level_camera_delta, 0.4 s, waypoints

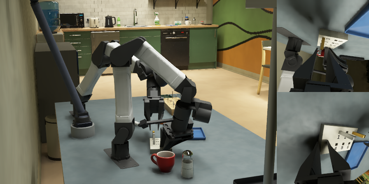R 81 500 1305, -14 91 39, -34 -42 84, 22. L 54 462 1422, -2 69 -72, 100 1 -2, 28. Camera 526, 0 22 98, 100 2 0

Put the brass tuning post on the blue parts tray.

R500500500500500500499 L500520487500500499501
